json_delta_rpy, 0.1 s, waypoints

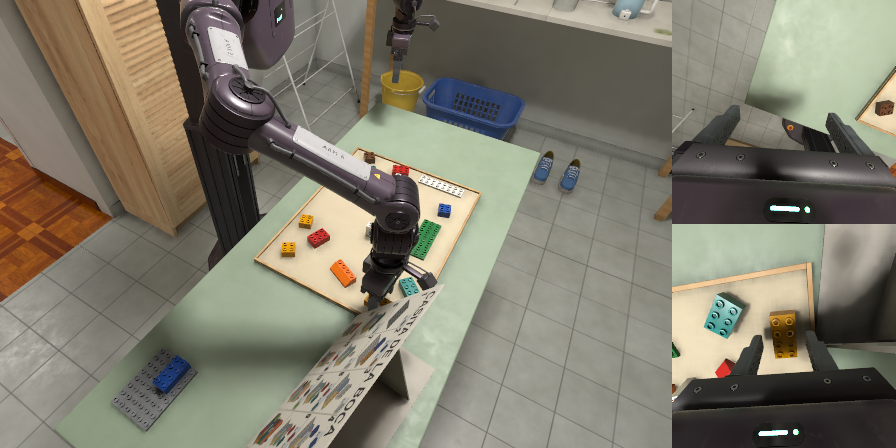R 476 -476 43, 0 0 -100, -38 -93 0, 54. L 403 280 178, 0 0 -100, 0 -100 0, 110. Base. Camera 478 -962 795, -14 66 -74, 97 22 1

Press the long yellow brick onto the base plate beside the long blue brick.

{"right": {"position": {"x": 0.3, "y": -0.5, "z": -14.0}, "rotation": {"roll": -0.1, "pitch": -0.1, "yaw": -0.5}}, "left": {"position": {"x": -0.1, "y": 0.0, "z": 0.1}, "rotation": {"roll": 0.0, "pitch": -0.1, "yaw": 0.0}}, "base": {"forward": 0.1, "left": 0.4, "turn_left": 0.0}}
